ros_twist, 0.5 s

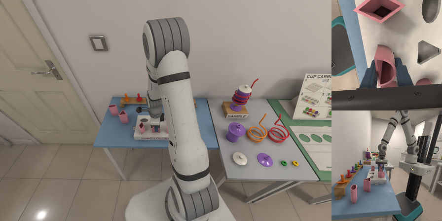R 474 -44 72, 0 0 -100, 90 -43 0, 28. Base. Head -25 48. Camera -4 117 768, 61 -28 -74, -42 -91 0

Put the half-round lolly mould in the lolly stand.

twist: {linear: {x: 0.001, y: -0.001, z: -0.006}, angular: {x: 0.00, y: 0.00, z: 0.00}}
gripper: {position: 0.041}
cmd_vel: {linear: {x: 0.000, y: 0.000}, angular: {z: 0.000}}
head: {pan: 0.00, tilt: 0.00}
